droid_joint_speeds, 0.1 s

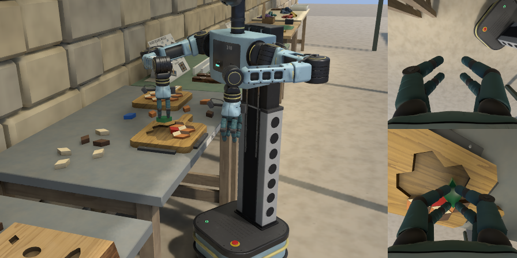R joints 76 22 -79 99 -102 97 14, 433 -26 91, -1 -1 -100, -48 -88 1, 6, tips 19 -10 130, 19 12 130, -19 12 130, -19 -10 130. L joints 109 87 -110 116 -89 89 -116, 395 390 115, 0 0 -100, -81 -59 0, 31, tips 18 24 131, 19 -24 131, -19 -24 131, -19 24 131. Torso joints 710. Base. Camera 1291 1486 672, -52 -78 -35, -83 56 -1

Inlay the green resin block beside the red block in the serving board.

[0.03, -0.55, -0.10, -0.58, -0.06, -0.09, -0.29, 1.00, 0.000, 0.000, 0.000, 0.000, 0.000, 0.000, 0.000, 0.000, 0.000, 0.000, 0.000, 0.000, 0.00, 0.00, 0.00, 0.01, 0.00, 0.00, 0.01, 0.72, 0.000, 0.000, 0.000, 0.000, 0.000, 0.000, 0.000, 0.000, 0.000, 0.000, 0.000, 0.000, 0.000, 0.000, 0.000, 0.00]
